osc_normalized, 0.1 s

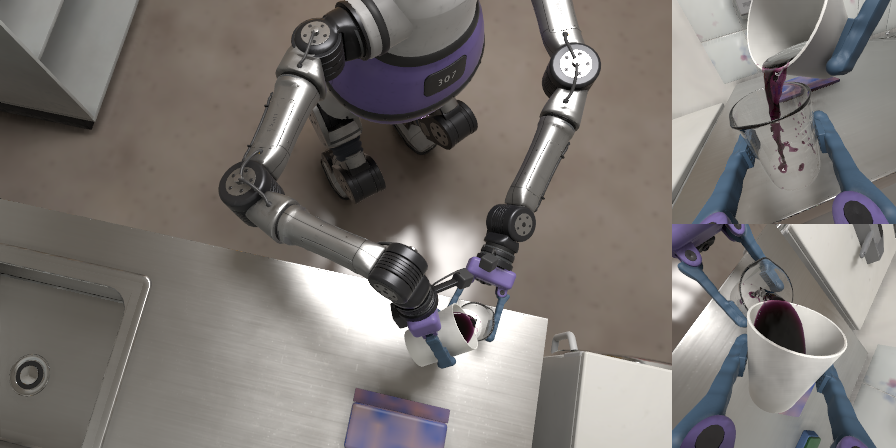R 634 -377 126, 54 14 -83, 80 -39 46, 77. L 647 -304 47, 55 -82 -17, -83 -56 0, 68. Camera 607 -551 1141, -23 12 -97, 53 85 -2

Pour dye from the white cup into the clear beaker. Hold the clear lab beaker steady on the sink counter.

[0.001, 0.000, 0.004, -0.032, 0.005, -0.001, -0.36, 0.000, 0.000, 0.000, 0.000, 0.000, 0.000, -0.12]
